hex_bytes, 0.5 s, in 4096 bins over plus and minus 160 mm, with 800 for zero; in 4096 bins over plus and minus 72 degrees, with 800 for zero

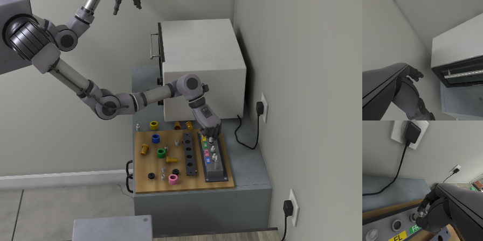R 107 1277 1623, 0 100 0, 70 0 -71, 2, tips 15 34 124, 21 57 125, 5 45 63, -12 42 56, -28 39 51. L -241 1026 2212, 0 100 0, -82 0 -57, 96, tips 15 12 123, 26 -105 124, 5 -106 125, -16 -106 122, -40 -102 103. Base. Camera 1354, 0 59 80, 100 0 0

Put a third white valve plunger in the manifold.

81B80285E80B7F4800FE9800800800800800800800800800800800800800800800800800800800800800000800800800800800800800800800800800800800800800800800800
